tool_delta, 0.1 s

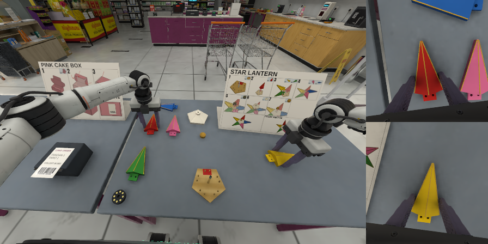R 422 482 259, 0 100 0, 6 0 -100, 62. L -169 484 445, 0 100 0, 100 0 5, 62. Base. Camera 497, 0 72 70, 100 0 0

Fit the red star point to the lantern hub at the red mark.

R500500485500500500495 L500500485500500500495
